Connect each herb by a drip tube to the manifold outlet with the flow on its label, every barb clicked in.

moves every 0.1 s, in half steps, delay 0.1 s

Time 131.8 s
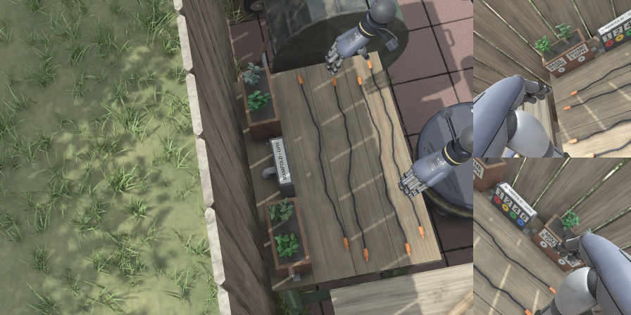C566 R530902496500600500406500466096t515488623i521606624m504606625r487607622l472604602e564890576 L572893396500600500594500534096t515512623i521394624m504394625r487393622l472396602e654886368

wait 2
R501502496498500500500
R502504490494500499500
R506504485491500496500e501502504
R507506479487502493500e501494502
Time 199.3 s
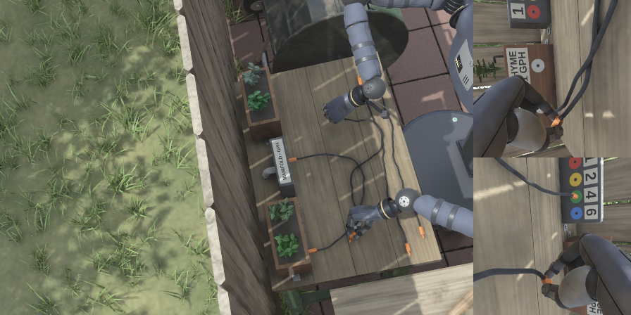C566 R513960478462582543432507427000t512536625i516556626m507545563r490543556l478542551e538891551 L524961376459569440584503445000t514464624i516443626m507455563r490457556l478458551e632906356

R484494402500466500500t507527489i505476489e501500444 L473494530500532498500
R482496402500464502500t508529487i506473487e503504446 L473494530500532498500t503486495
R480492404498464502500t508531486i506472486 L471492530500532498500t503483494i503517494
R482496408498464502500 L471496530500532496500t503486495i502514495
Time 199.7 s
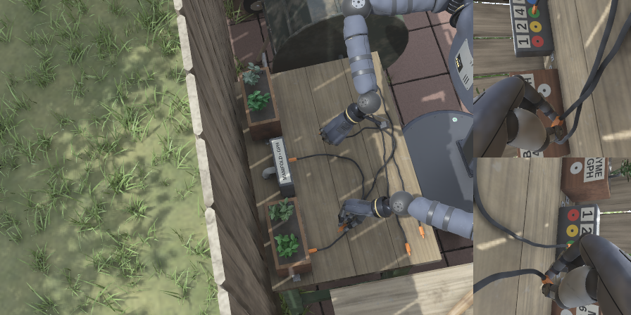C566 R510959459452581534451508413000t512537625i516556626m507545563r490543556l478542551e538891541 L518959382448569450571502429000t513464624i516443626m507455563r490457556l478458551e630906356

R481498414498464504500t508530487 L470496526502532496500t503484494i503517493
R481500418498464504500 L470496524502532496500t504481493i504519492
R480500428496466504500e507506464 L472498518501532494500t504478491i504522490e482490502
R481500436496466506500 L475498516501532494500t504484494i501514494e469500507
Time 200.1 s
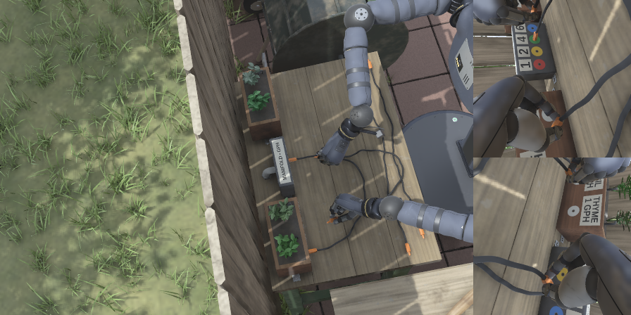C566 R505958439444580519476506403000t512537625i516556626m507545563r490543556l478542551e540893531 L511959388440571464551500414000t513464624i520444626m507455563r490457556l478458551e624902357

R482502448496464506500 L477500514502532494500t505486495r500499500
R482504456496464506500 L477498512502532494500t507487496i500513495
R480502470494470505500e500528502 L479500510502530494500e483512509
R487502483494474503500e497526510 L483500507501524494500t505485495i502514495e471516512
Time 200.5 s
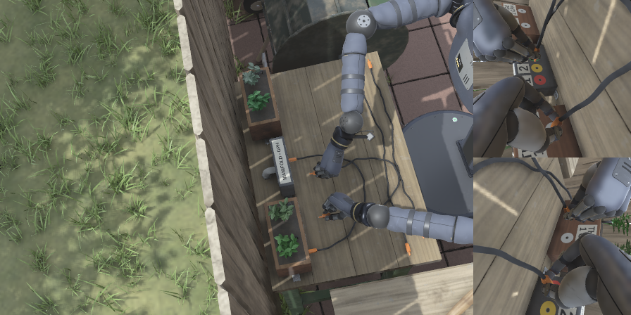C566 R501958427437578501502503400000t512537625i516556626m507545563r490543556l478542551e541895526 L506959391436575480530500405000t513464624i516443626m507455563r490457556l478458551e617904359

R491502493496478502500e499510508 L490500503501518494500t504486495i502513495e479510508
R492502497498484502500t507525490i504478490 L494500501500514496500
R496500500498492502500t507516495i503486495r500501499 L496500500500508500500
Ri502487495 L500500500t503486496
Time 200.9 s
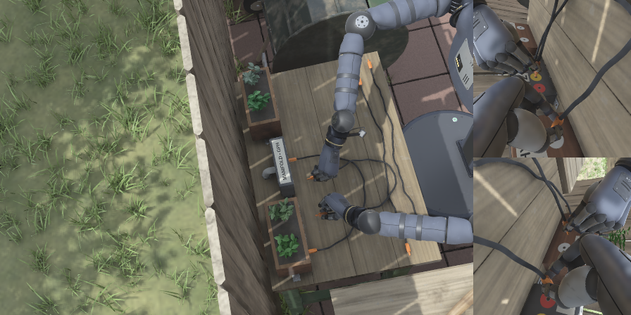C566 R499959425437577489517500401000t513536625i517556626m507545563r490543556l478542551e541898527 L503959392437577489517500401000t514464624i516443626m507455563r490457556l478458551e612907361

hold
hold
hold
hold
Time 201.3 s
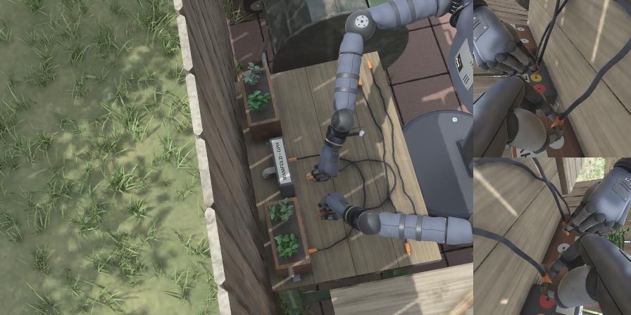C566 R499959425437577489517500401000t515536625i516557626m507545563r490543555l478542551e541898528 L504959392437576489517500401000t514464624i516443626m507455563r490457556l478458551e612907361

R486508499500502498500t502516495 L488508499500500496500
R472518498500502496500e505520488 L474516498501498494500
R466520495500502496500e505532482 L468518497501498494500
R466516495500502496500e507536485 L468514495500498496500
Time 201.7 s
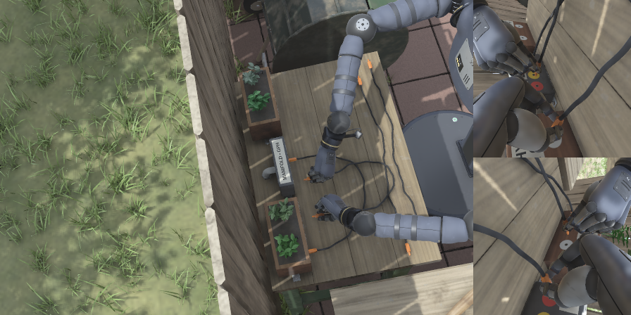C566 R494962424438578490515500401000t515536625i516557626m507545563r490543555l478542551e542902525 L499962391439579489518500402000t514464624i516443626m507455563r490457556l478458551e607908364

R472508496500502496500e507530485 L472508496500498496500
R478502498t503517494i503484494e505522484 L478502498500498496500
R482500498t502516495i502485495e505518488 L484498499
R484500499500500500500e505514490 L486500497
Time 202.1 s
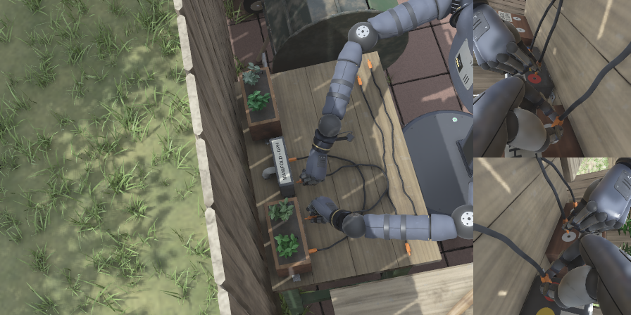C566 R488963423440579491515500401000t515536625i516557626m507545563r490543555l478542551e543907522 L494963391442580488519499402000t514464624i516443626m507455563r490457556l478458551e601909367

R488502499e505514492 L486500499
R488500499e504510494 L488500499
R488500501e503512490 L490500497
R486500501t502517494i503483494e505508492 L490500497
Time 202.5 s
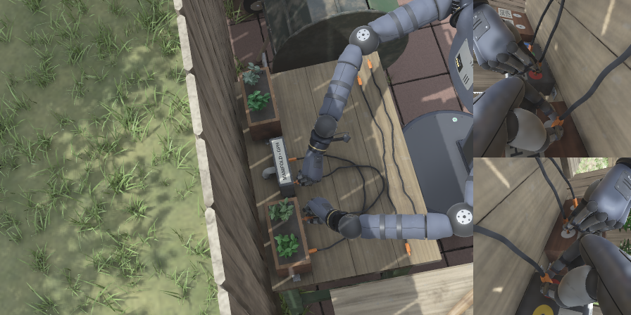C566 R486963423440580491515500401000t515537625i516557626m507545563r490543555l478542551e544910521 L492963390441580489518499402000t514464624i516443626m507455563r490457556l478458551e598909368

R482502502t502519492i504481492 L486502497
R478504502t502522491i504478491 L484502497t503483494i502516494
R478504502t501525490i503475489 L484502497t503480492i503518493
R480502502t501527488i502473487 L484502497t503477491i504521492
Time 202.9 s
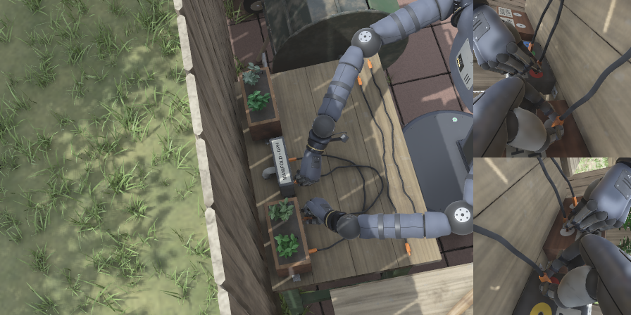C566 R485963423440580491515500401000t516537625i518557626m507545563r490543555l478542551e545911519 L491963390442580489518499402000t515464624i516444625m507455563r490457556l478458551e597910369

R480504504t502529486i504471485 L486504495t503475490i505524490
R479506506 L487504493t503473488i505527487
R480508504t502529487 L486506495t503472487i506528486
R482508504 L488508497
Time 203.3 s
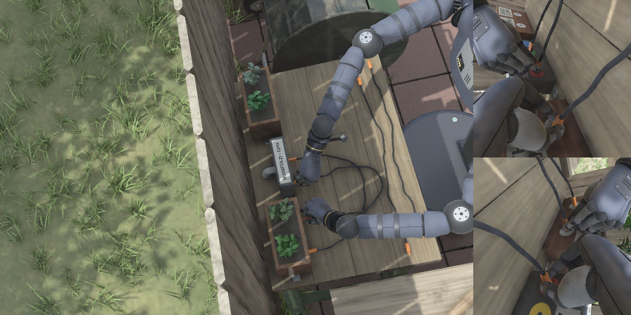C566 R485963423440580490515500401000t516538624i516557626m507545563r490543555l478542551e545911518 L490963390442580489518499402000t515463624i516444626m507455563r490457556l478458551e596910370

R488506503 L492504497
R492504503 L496502498
R492502503
hold
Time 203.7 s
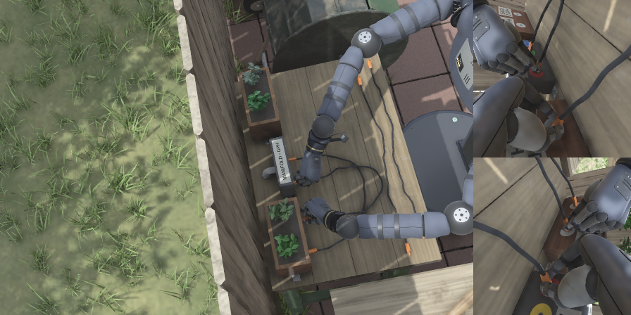C566 R485963423440580491515500401000t515537624i516557626m507545563r490543555l478542551e545911519 L490963390441580489518499402000t514463624i516444626m507455563r490457556l478458551e597910369

hold
R494502503t501515495i503484494 L496500500t501485495i502514495
R498502504t501500500i500499500 L500500500t500501500i500501500
R498502504t500499500i499502500 Lt500501500i500499500
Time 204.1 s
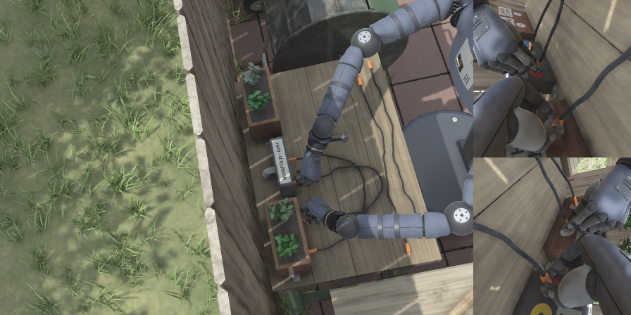C566 R485963423440580491515500401000t515537625i517557626m507545563r490543555l478542551e545911519 L490963390441580489518499402000t514464624i516443626m507455563r490457556l478458551e597910369

Rt500498500i499503500 Lt501502500i500498500
R500500502t500497499i499503499 L500502500500500502500t500503499i499497499
R502500502500500504500t500495499i499504499m500500502r500499502l500499501 L504502500500500504500t500504499i499495499m500500502r500501502l500501501
R510502503499500510500t500496500m500497504r500496503l501497503 L510502501499500510500t500504500m500502506r500500504l501503503
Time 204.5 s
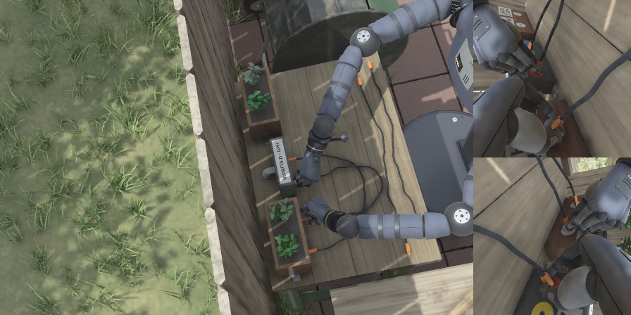C566 R485963423440579491515500401004t515534624i515561626m507545563r490543556l478542551e544910520 L490963390441580488518500402005t514467624i516441625m507455563r490457556l478458551e597910369

R518504503499500518500i500502500m500499507r500499505l501498505e494516524 L518502503497502518500t501501500m500501504r500501504l500502505
R524506502496498524500m500500504r500499504l500499503e497534532 L524506504496502526500m499501507r500503504l500501503
R526508502496498528500i500499500m500500503r500500506l500500502e501546530 L526508504496502530500i500501500r500503504l500500502
R524506504496498530500m499500502r500499505l500500502e505550531 L524508504496502528500i500501500m500500505r500501504l501500502
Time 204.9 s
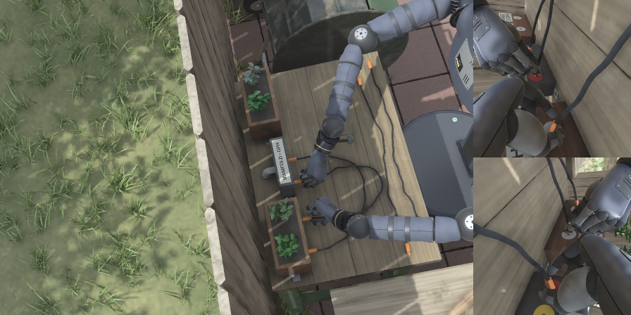C566 R488964424429569489515500401008t515530624i515564626m507543569r490541561l478539555e543914525 L494964390429569487518500402008t515469624i515436625m506457570r490459561l478461555e605912365

R522506502496498526500 L520508504496504526500r500499503
R512502501497500516500m500500502r500500502 L512504503497502516500m500500502r500500502l500500502
Rm500500502l500500502 Lr500500502l500500502
R498500502500500502500m500500502
